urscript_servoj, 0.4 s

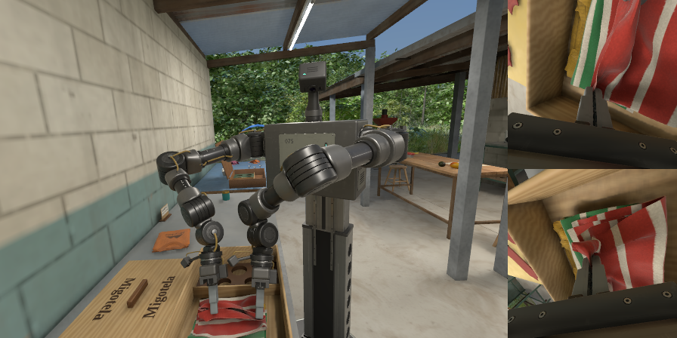R joints 83 26 -116 102 -37 -24 31, 545 -103 89, 33 32 -89, -74 -50 -45, 3. L joints 89 -15 -127 93 -73 -23 145, 489 13 86, 42 18 -89, -74 -50 -46, 2. Torso joints 820. Base. Camera 949 352 602, -80 -57 -19, -57 82 -5
servoj([1.4554, 0.4591, -2.0209, 1.7844, -0.6489, -0.4157, 0.5476]) # right
rq_move(248) # right
servoj([1.5580, -0.2663, -2.2095, 1.6208, -1.2692, -0.3975, 2.5229]) # left
rq_move(250) # left
set_torso([0.820])
set_base([0.000, 0.000, 0.0000])

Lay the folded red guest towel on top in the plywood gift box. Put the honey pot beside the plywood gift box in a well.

servoj([1.4604, 0.4516, -2.0156, 1.7759, -0.6571, -0.4071, 0.5527]) # right
rq_move(218) # right
servoj([1.5653, -0.2500, -2.2031, 1.6258, -1.2600, -0.3926, 2.5069]) # left
rq_move(220) # left
set_base([0.000, 0.000, -0.0003])
